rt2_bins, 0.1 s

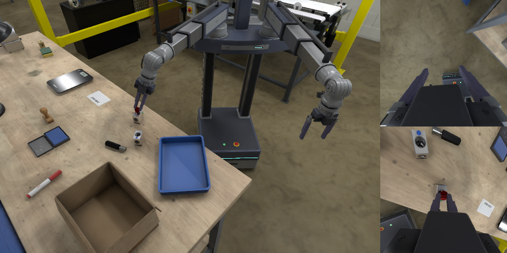R 609 -576 989, 8 -38 -92, -31 -89 34, 15. L 793 170 971, 0 0 -100, 0 -100 0, 80. Camera 1444 -355 1663, -72 2 -69, 2 100 0

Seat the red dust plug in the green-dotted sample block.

0 128 128 127 133 126 128 254 128 128 128 128 128 128 0
